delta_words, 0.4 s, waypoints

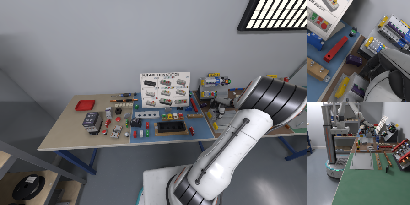R 491 684 569, -1 100 0, -5 0 100, 54, tips 21 15 177, 21 116 178, 9 64 89, -14 62 80, -31 59 73. Base. Head -7 45. Camera 1588, 0 71 71, 100 0 0

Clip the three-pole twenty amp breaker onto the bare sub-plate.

R left 2 up 21 tipaway 0 open 11t500493500i500507500m500499509r500497507l500498507 B500501500
